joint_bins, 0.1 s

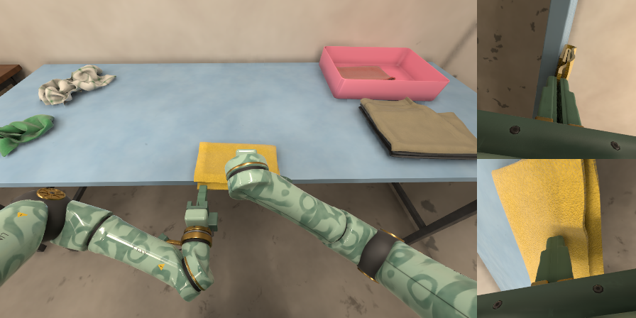R joints 45 9 -59 110 43 -125 12, 513 -20 34, 64 -1 -77, -77 -1 -64, 0. L joints 67 24 -120 115 15 -135 73, 464 97 8, 99 2 -13, 13 -2 99, 3. Torso joints 256. Base. Head 0 50. Camera 178 0 486, 64 0 -77, 0 -100 0

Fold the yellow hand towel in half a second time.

129 125 132 128 135 121 126 35 128 128 128 128 128 128 128 7 128 128 128 128 128 128
